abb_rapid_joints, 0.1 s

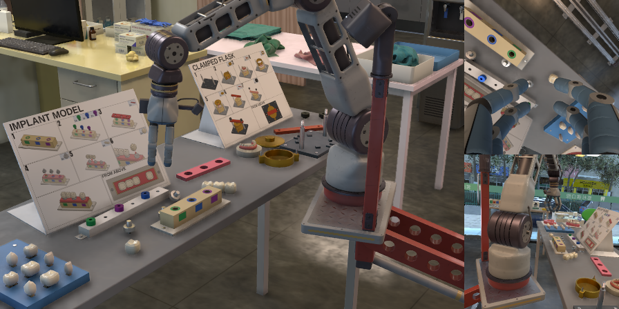R joints -47 21 92 -2 62 -64, 693 411 223, 8 5 -100, -36 93 1, 33, tips 18 -25 146, 18 24 147, -18 24 147, -18 -24 147. Torso joints 369. Base. Camera 82 1785 826, 28 -88 -37, -95 -30 0
MoveAbsJ [-46.8,20.6,92.3,-1.9,61.9,-63.7], vmax, fine, tool0;
g_MoveTo 33.4;
Set_thumb [18.4,-24.9,146.4];
Set_index [18.4,24.5,146.6];
Set_middle [-18.4,24.5,146.6];
Set_ring [-18.4,-24.5,146.6];
Set_torso [369.1];
Set_base [0.0,0.0,0.0];

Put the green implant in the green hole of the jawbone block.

MoveAbsJ [-44.0,26.7,87.6,-2.3,59.5,-67.8], vmax, fine, tool0;
g_MoveTo 33.8;
Set_thumb [18.4,-24.7,146.4];
Set_index [18.4,25.1,146.3];
Set_middle [-18.4,25.1,146.3];
Set_ring [-18.4,-25.1,146.3];
